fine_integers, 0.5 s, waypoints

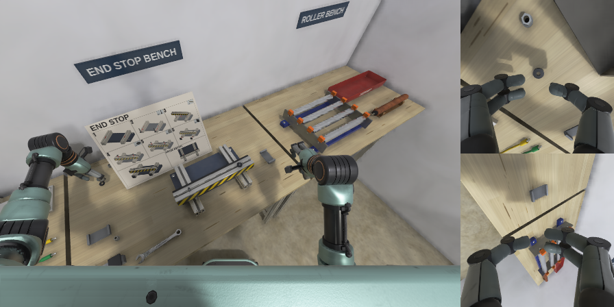R 482 -247 1037, 64 -2 -77, 74 31 60, 20, tips 0 -19 130, 12 18 130, -12 18 131. L 474 581 897, 0 0 -100, -25 -97 0, 34, tips 0 26 129, 12 -25 131, -12 -25 131. Base. Head 0 54. Camera 125 1 1572, 58 0 -81, 0 -100 0
48170,-24700,103701,14914,20342,5185,1959,0,-1891,12971,1151,1803,13030,-1152,1754,13075,47447,58114,89687,-31144,4032,5,3387,0,2583,12939,1152,-2517,13101,-1151,-2511,13085,0,0,0,-10,9478

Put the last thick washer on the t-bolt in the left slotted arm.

48195,-24701,103685,14917,20338,5200,1994,0,-1884,12973,1151,1813,13023,-1151,1771,13086,47413,58014,84638,-31139,4173,6,3473,0,2577,12941,1152,-2524,13092,-1152,-2480,13075,2,7,1,-31,9469
